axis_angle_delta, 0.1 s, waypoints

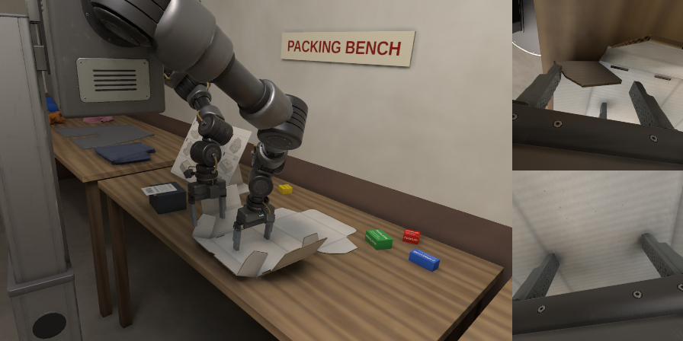R 446 1 16, -1 14 -99, -100 -9 0, 110. L 341 96 76, 0 -9 -100, 100 9 -1, 90. Base. Camera -99 -848 583, 52 80 -32, 85 -53 4

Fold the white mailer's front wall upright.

right position: 0.0 0.0 -1.4; rotation: 0.99 0.13 0.00 0.3
left position: 2.7 0.0 0.2; rotation: -0.62 -0.77 0.13 1.2; gripper: 8.8
base: 0.0 0.0 0.0
